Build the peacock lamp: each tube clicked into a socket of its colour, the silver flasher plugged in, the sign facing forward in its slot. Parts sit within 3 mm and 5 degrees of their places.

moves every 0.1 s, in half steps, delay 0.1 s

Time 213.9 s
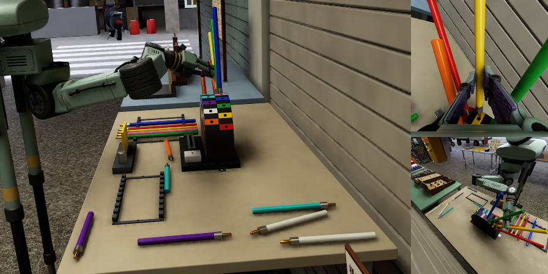C517 R505576685583537541555435447015e456557570

hold
R499502496
R501508492
R502510488
R502512488
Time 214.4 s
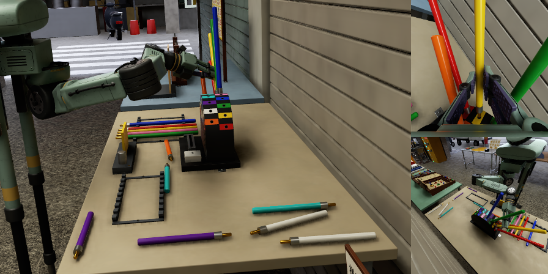C517 R505577684583537541555436447015e455557569

R502514484
R502520477
R506526470499504502500
R508526471497506503500
R506510489497504503500
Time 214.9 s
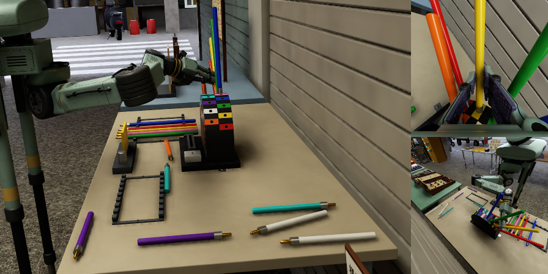C517 R505581679583537541555436447015e453561564

R501498504500500500500
R499496508
hold
hold
R500498500
R501500498500500500511
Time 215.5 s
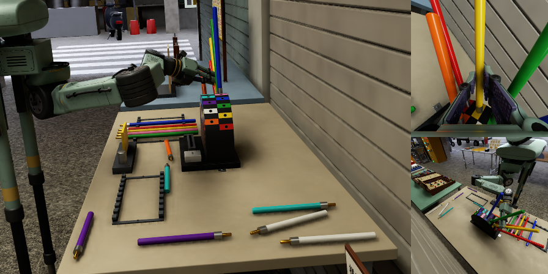C517 R505581680583537541555436447015e454561564

hold
hold
hold
R496500499
R484494492
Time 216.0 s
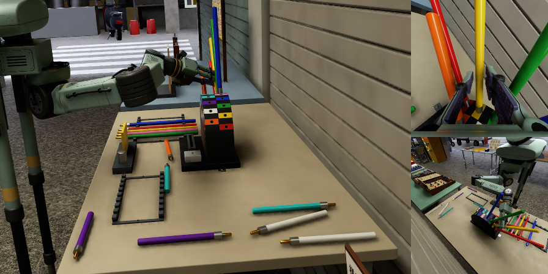C517 R505581679583537541555436447026e453561564

R465486485501500503500
R438484484503506514500e490474499
R417488494505514527496e503464520
R402506514507526547500e527458561
R391524531509536563500
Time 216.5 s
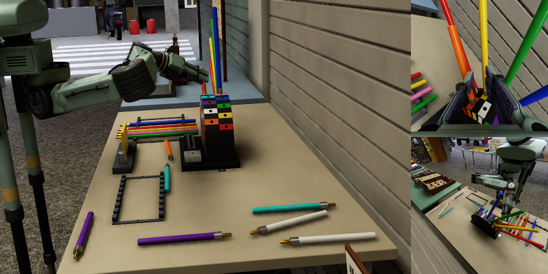C517 R491578677580547537559445441022e452557564

R388542547509542565500
R388554558507544564500
R392566563504544561500
R397572563503542558500e521486620
R401578562503542556500e514498605
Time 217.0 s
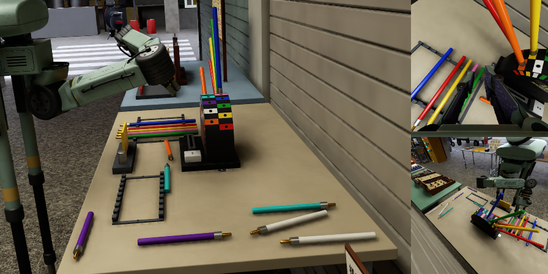C517 R463591690553583516552482417022e464552594

R406580562503544558500e514526598
R411586559500548559500e516558591
R421586555497548556500
R436582543495538545500
R458570529496526530500
